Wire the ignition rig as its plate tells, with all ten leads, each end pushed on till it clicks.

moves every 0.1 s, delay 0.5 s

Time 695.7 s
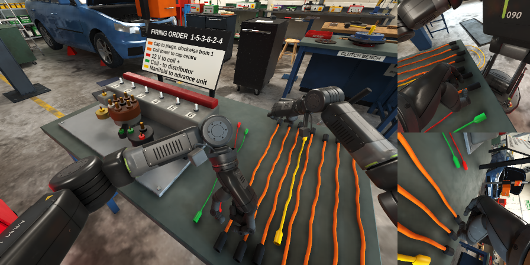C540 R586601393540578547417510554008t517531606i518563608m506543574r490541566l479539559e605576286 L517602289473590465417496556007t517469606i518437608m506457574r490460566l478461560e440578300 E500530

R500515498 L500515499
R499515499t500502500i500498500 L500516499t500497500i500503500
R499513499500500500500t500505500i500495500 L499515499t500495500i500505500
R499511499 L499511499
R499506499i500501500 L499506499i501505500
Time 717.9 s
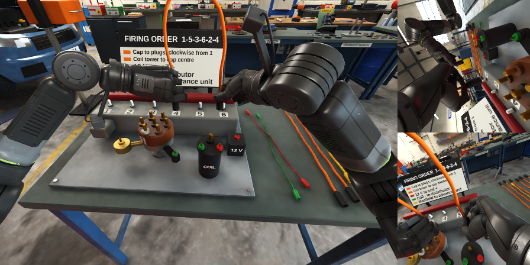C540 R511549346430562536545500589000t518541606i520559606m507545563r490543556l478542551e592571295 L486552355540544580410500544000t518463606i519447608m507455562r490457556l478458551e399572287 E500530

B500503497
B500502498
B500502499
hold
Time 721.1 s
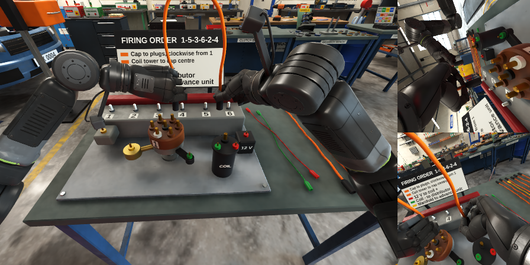C540 R511549346430562536545500589000t518541606i520559606m507545563r490543556l478542551e593571295 L486552355540544580410501544000t518463606i519447608m507455562r490457556l478458551e400572287 E500530

hold
hold
hold
R494500499 L496498503501499500500
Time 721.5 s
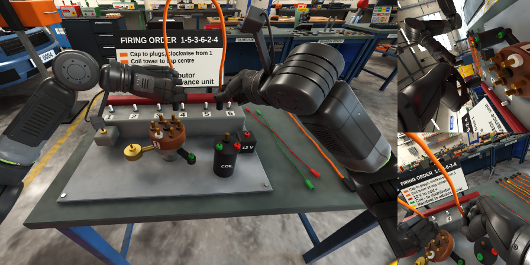C540 R511549346430562536545500589000t518541606i520559606m507545563r490543556l478542551e593571295 L486552355540544580410501544000t518463606i519447608m507455562r490457556l478458551e400572287 E500530

R486502500501499501500 L490496509501497500500
R473506500501497503500 L479494519502493499500
R465508501502496504500 L471492527503491499500
R463508501502496504500 L464491534504489499500
R469507501502497503500 L462490537504488499500
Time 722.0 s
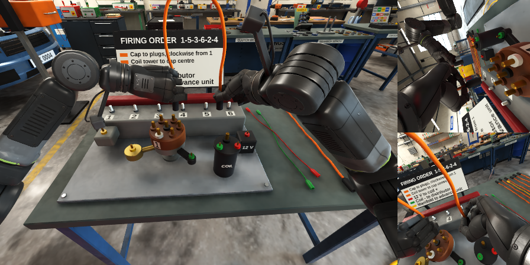C540 R511549346430562536546500589000t518541606i520559606m507545563r490543556l478542551e592571295 L486552355540544581410500544000t518463606i519447608m507455562r490457556l478458551e400572287 E500530

R480504500 L467494534504488499500t501485492i503514491
R491501499 L476500529503491500500t502483490i504516489m500500501
R498499499500500501500 L487510522502494500500t502480487i504519486
R501499499 L496517516t502484491i504515490m500499500r499500499
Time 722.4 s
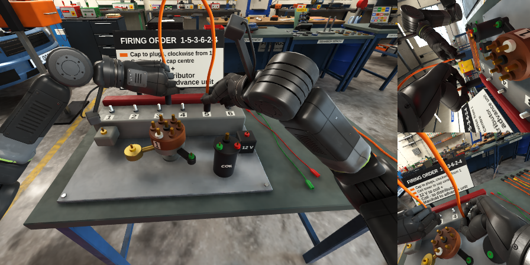C540 R499552347426558534542500591000t518541606i520559606m507545563r490543556l478542551e584574298 L477550364533541585406500535000t518463606i519447608m507455562r490457556l478458551e398571286 E500530

L502523512t501487493i503513492
L504524510
L504523509501499500500
L504521508m500501500
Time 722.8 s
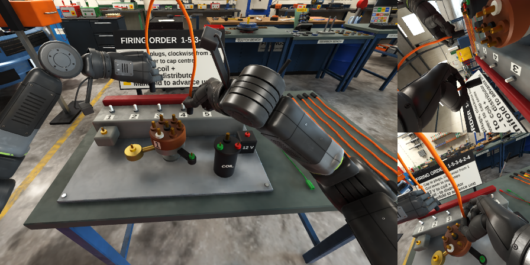C540 R491553347424556533540500592000t518541606i520559606m507545563r490543556l478542551e580576299 L464549378520537591402500522000t518463606i519447608m507455562r490457556l478458551e399571286 E500530

L504516506e504505501
L503511504
L501504502
hold
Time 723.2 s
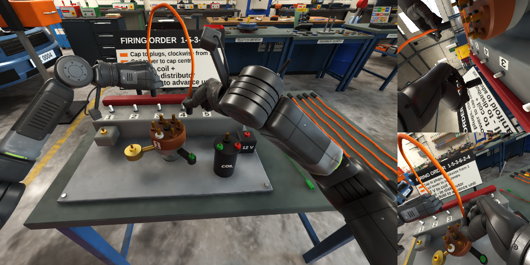C540 R491553347424556533540500592000t518541606i520559606m507545563r490543556l478542551e580576299 L464558384519536591402500520000t518463606i519447608m507454562r489457555l478458551e401576286 E500530

L501498499
hold
hold
hold
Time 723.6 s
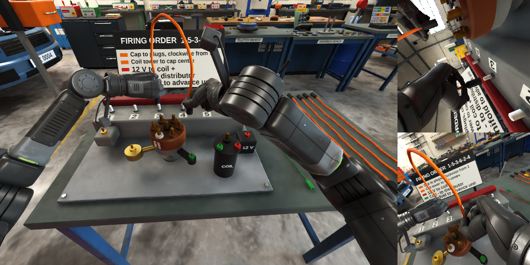C540 R491554347424556533540500592000t518541606i520559606m507545563r490543556l478542551e580576299 L464565387518535592402500519000t518463606i519447608m507455562r489457555l478458551e402578286 E500530

hold
hold
L502498499
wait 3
L500500499500500499500
L500502499
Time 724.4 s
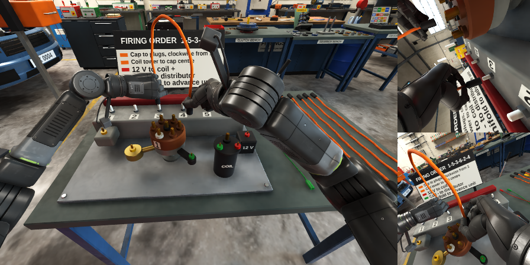C540 R491554347424556533540500592000t518541606i520559606m507545563r490543556l478542551e580576299 L465565387518535592402500520000t518463606i519447608m507455562r489457555l478458551e402578287 E500530

L500503499500500499500
L500503499
L501503499
L501503499
hold
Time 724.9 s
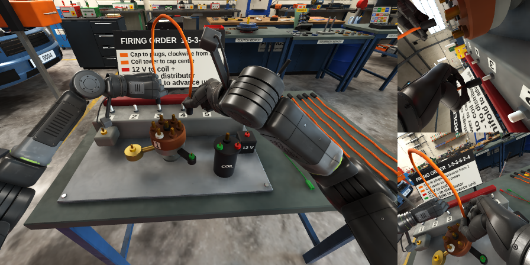C540 R491554347424556533540500592000t518541606i520559606m507545563r490543556l478542551e580576299 L465565387519535592402501520000t518463606i519447608m507455562r489457555l478458551e402578286 E500530

hold
hold
L500503499
L499509499
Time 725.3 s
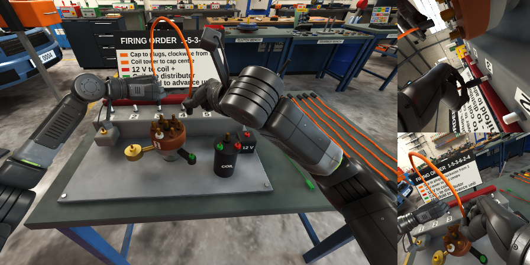C540 R491554347424556533540500592000t518541606i520559606m507545563r490543556l478542551e580576299 L465567387519535592402502520000t518463606i519447608m507455562r489457555l478458551e402579286 E500530

L499513499
L500515500t502484491i504515490
L500516501t502481489i504518488
L501518500t503479486i505520485
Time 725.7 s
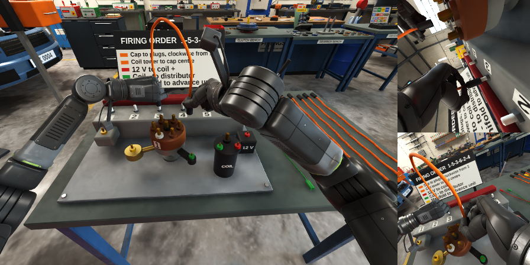C540 R491554347424556533540500592000t518541606i520559606m507545563r490543556l478542551e580576299 L465568387519535592402502520000t518463606i519447608m507455562r489457555l478458551e402580286 E500530

L501518500t503477484i505522483
Lt504475482i506524481
Lt504474481i506525480
hold
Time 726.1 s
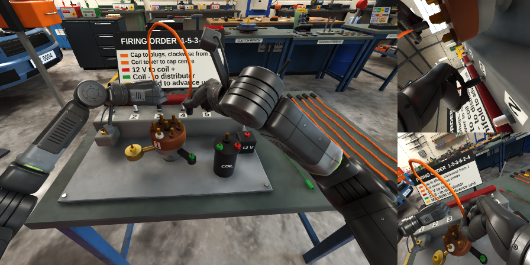C540 R491554347424556533540500592000t518541606i520559606m507545563r490543556l478542551e580576299 L464571388519534592402502519000t518463606i519446608m507455562r489457555l478458551e402582286 E500530

hold
L500511499t503477483i505522482m500500501r500500501l500501501
L500508499t502488493i503511492m500501505r500501502l500500503
R499499500 L500504499500501500500t500502499i500496498m500499508r501503506l501502506
R497499500 L500501498t500507502i499491500m500501509r501502509l501502505
R493500502e496497502 L500499498t500509502i499490500
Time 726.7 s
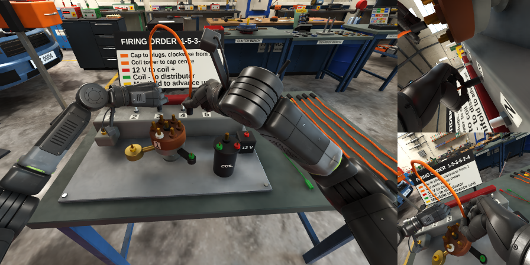C540 R491554348424556533540500592000t518541606i520559606m507545563r490543556l478542551e580576300 L464572388519534592402502519000t518462606i519446608m507455562r489457555l478458551e402583286 E500530

R488501503e492496503 Lt500508502i499492501m499501504r500500504l500500502
R483502504 L500494495t500502500i500497501r500500502l500500502
R480504506 L499494491i500501500
R479505508 L498493487500500501500m500500501
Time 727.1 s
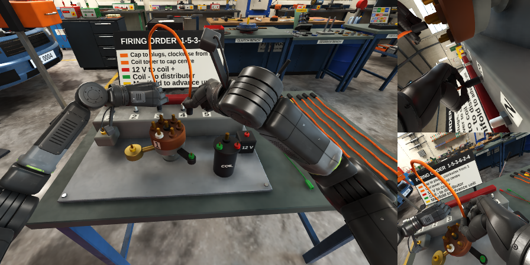C540 R491554348424556533540500592000t518541606i520559606m507545563r490543556l478542551e579576299 L464572388520534592402502520001t517465605i519442607m507455570r490460561l478460556e402583285 E500530

R479505508 L497489483500500502500i500501500l500500501
R480504507 L496480480l501501501
R480504507 L496469478500500501500
R481504508 L496457479e488478499
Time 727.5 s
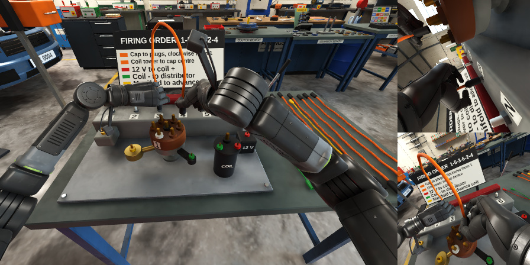C540 R484555350424556533540500592000t518541606i520559606m507545563r490543556l478542551e575575300 L464571386520534592402502520010t518471607i518435608m506457574r490460566l478460558e401582284 E500530

R482505507 L497450480
R486503505 L498456484
R491502503 L500469488
R496500501 L500484494
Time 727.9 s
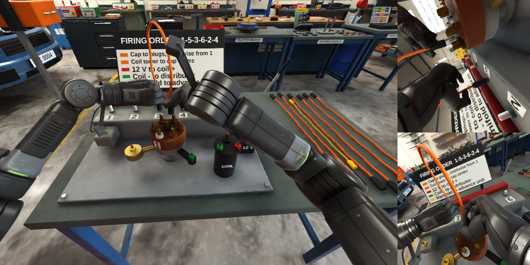C540 R476557353424556533540500592000t518541606i520559606m507545563r490543556l478542551e567575302 L462564379519534592402500520009t518470607i518436608m506457574r491460566l479461559e396580281 E500530

hold
L501498499
hold
hold
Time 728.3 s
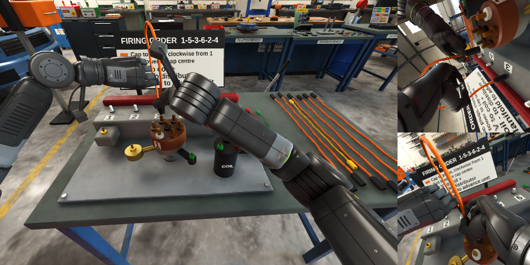C540 R469559356424556533540500592000t518541606i520559606m507545563r490543556l478542551e562575302 L461547372519534592402500520009t518470607i518436608m506457574r491460566l479461559e393571282 E500530

hold
hold
R502499499
hold
hold
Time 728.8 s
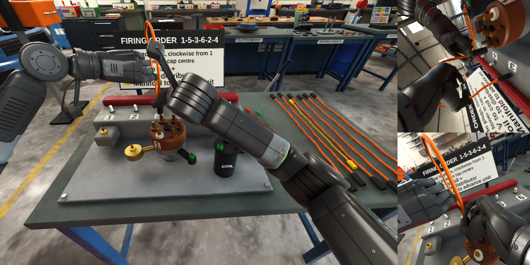C540 R469559356424556533540500592000t518541606i520559606m507545563r490543556l478542551e561575302 L461546372519534592402500520009t518470607i518436608m506457574r491460566l479461559e393570282 E500530

hold
R501500498497499498500e500493502
R500501497494499496500
R500502497495500497500
R500503497
R501504498
R501503499 L501499499
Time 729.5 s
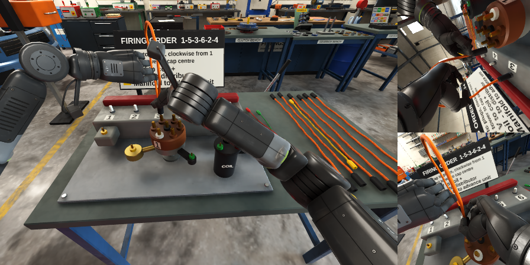C540 R469560356424557532539501592000t518541606i520559606m507545563r490543556l478542551e561574302 L461546372519534592402500520009t518470607i518436608m506457574r491460566l479461559e393570282 E500530

hold
hold
hold
R501504500
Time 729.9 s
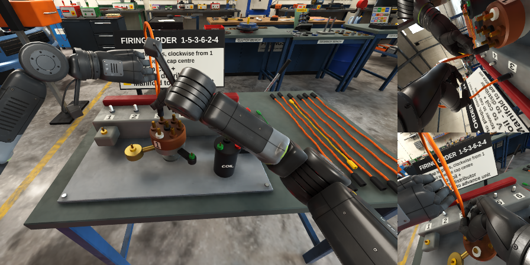C540 R469561355426560529540504592000t518541606i520559606m507545563r490543556l478542551e561573303 L461546372519534592402500520009t518470607i518436608m506457574r491460566l479461559e393570282 E500530

R501510500
R501514500
R500517500t502515490i501487494
R500518501t502517488i501485492
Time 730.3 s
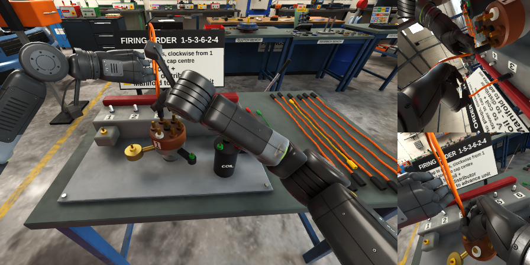C540 R469562355426560529539504592000t518541606i520559606m507545563r490543556l478542551e561574302 L461546372519534592402500520009t518470607i518436608m506457574r491460566l479461559e393570282 E500530

R501519501t502520486i501483491
R501518501t502521485i500481490
R502518501t503523483i502479488
Rt504524483
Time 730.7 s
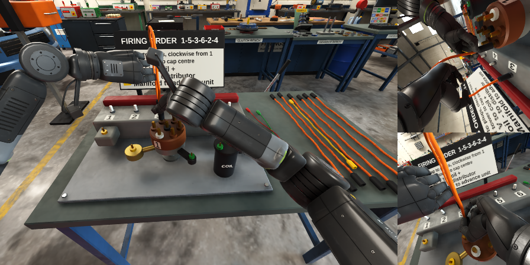C540 R468565356425560530539503592000t519542606i521559606m507545563r490543556l478542551e561577302 L460546372519534592402500520009t518470607i518436608m506457574r491460566l479461559e393570283 E500530

Ri504479489
hold
R504513500t503521486i503481491m500500501r500500501l500500501 L501497497t500499500i500501500
R503511500t501509494i501489497m500499505r500499502l500500503 L500496493499499500500
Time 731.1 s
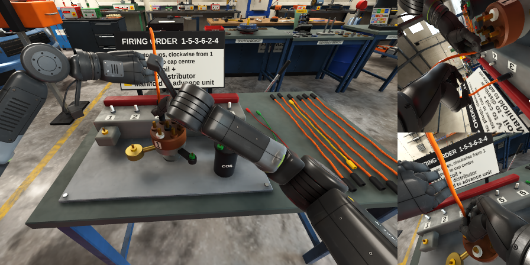C540 R468567356425559530539502592000t518542604i519559604m507545563r490543556l478542551e561578302 L461546372519534592402500520009t518470607i518436608m506457574r491460566l479461559e394571283 E500530

R503508500499500500500t499494501i499500503m500499509r500498505l501498506 L498494484498498500500
R502505499t499489503i498505504m500501508r500498508l501498507 L496491475498497500500
R501502498500500500500t499489503i498507504m500500506 L494488467498496500500
R500501498t499491502i497509505m500500502r500499505l500499503 L493486460497496500500
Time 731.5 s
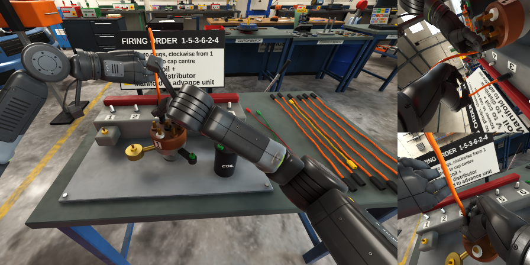C540 R468567356425559530539502592000t519542604i519559604m507545563r490543556l478542551e561578302 L461546372519534592402500520008t518470607i518436608m506457574r491460566l479461559e394570283 E500530

R504497497t500498500i498506503m500500501r500500502e505498500 L493485457496495500500
R510493495i500500501m500500501r500500502 L492485457496495501500
R520488492501500500500i500498499 L492486457496495501500
R530482489501500499500t500501500i501497499 L492487457496495500500
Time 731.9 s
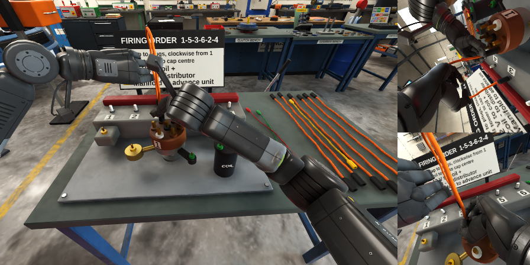C540 R468567356425560530538502592005t518532606i519560606m507545572r490541564l479540558e561578302 L459543363515537592401501516008t518469607i518436608m506457574r491460566l479461559e388569278 E500530

R540478486500500498500 L492486457496495500500
R547478484500500498500e536491496 L493486458496495500500e485485480
R551486486500501498500e541495492 L493486458496495500500
R553498492e544503486 L492486457496495500500
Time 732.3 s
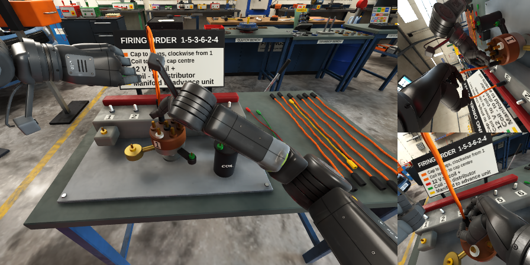C540 R471565354426560530539502592009t518530606i517565609m507544574r490540566l478539559e564577302 L455538345509542590400501509007t518469607i518436608m506457574r491460566l479461559e381564270 E500530

R552512498500500499500e545513480 L492486457496495500500
R552523504e547519473 L492486458496495500500
R552530507e546521468 L493487458496495500500
R553533507e545519464 L492486457496495500500
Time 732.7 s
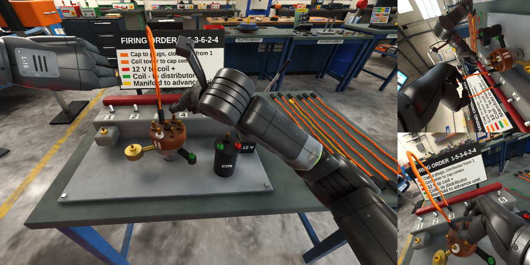C540 R489557349427561531539500592008t518531606i518563608m507544574r490540566l478539559e578574300 L451533328502546589400502501007t518469607i518436608m506457574r491460566l479461559e375558262 E500530

R553534507e543516462 L492487457496495500500
R553533507e540511460 L492486458496495501500
R552532508e536507460 L492486458496495501500
R552532508e532503460 L492486458496495500500
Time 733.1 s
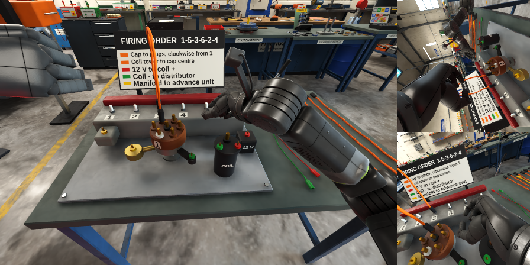C540 R510566351428562531540500592008t518531606i518563608m507544574r490540566l478539559e597581290 L447528311496551586400502494007t518469607i518436608m506457574r491460566l479461559e371553254 E500530

R552533508e529500462 L492487459496495500500
R550531507e525497465 L492487461496495500500
R545528506e519496471 L493489466497496500500
R536522505e514495479 L495491474497497500500
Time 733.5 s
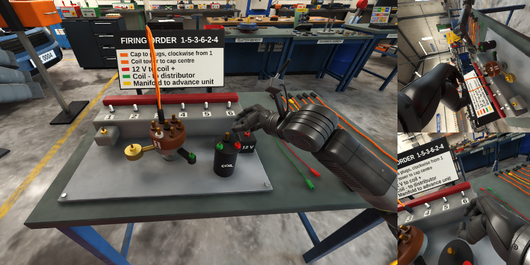C540 R531579354428562531539500592008t518531606i518563608m507544574r490540566l478539559e614586274 L443523294489555583401501487007t518469607i518436608m506457574r491460566l479461559e369547250 E500530

R524515503 L496495483
R513509502 L498498492
R505502501 L499498497500499500500
hold
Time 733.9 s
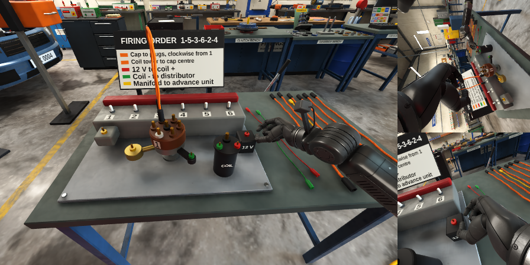C540 R551592358428562531539500592008t518531606i518563608m507544574r490540566l478539559e624585260 L440518278484559579402500480007t518469607i518436608m506457574r491460566l479461559e370540249 E500530

hold
hold
hold
L500500500
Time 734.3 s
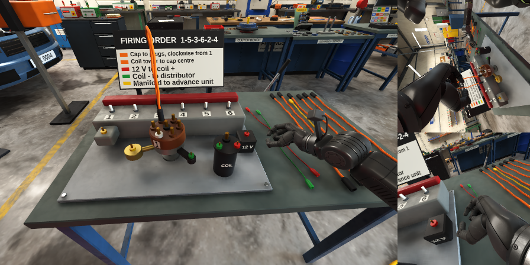C540 R558597359428562531539500592008t518531606i518563608m507544574r490540566l478539559e626583257 L439516273483560578402500478007t518469607i518436608m506457574r491460566l479461559e370537249 E500530

R499499500 L499500500
R498499500 L499500500
hold
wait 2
B501499499
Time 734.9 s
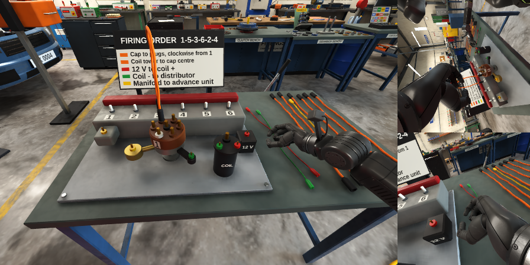C540 R558597359428562531539500592008t518531606i518563608m507544574r490540566l478539559e626584257 L439517273482560578402500478007t518469607i518436608m506457574r491460566l479461559e370537249 E500530

B503494497
B507488493
B511481489
B516474485
B519467481
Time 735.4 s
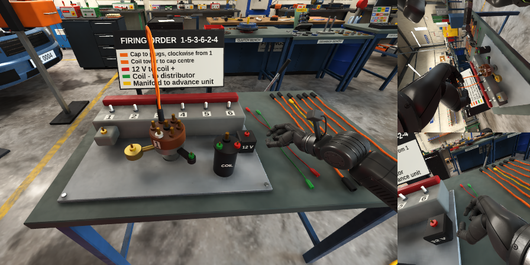C540 R558597359428562531539500592008t518531606i518563608m507544574r490540566l478539559e626584257 L439517273482560578402500478007t518469607i518436608m506457574r491460566l479461559e370537249 E500530

B522462478
B524457476
B528451473
B530447470
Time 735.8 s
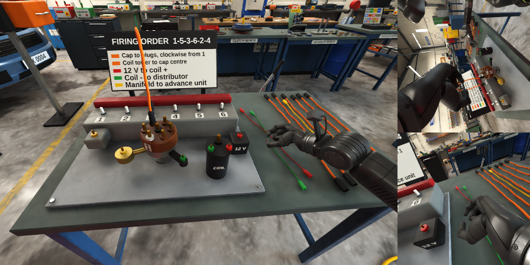C540 R558597359428562531540500592008t518531606i518563608m507544574r490540566l478539559e627584257 L439517273483560578402500478007t518469607i518436608m506457574r491460566l479461559e371537250 E500530

B532444468
B533440466
B535437464
B536435463
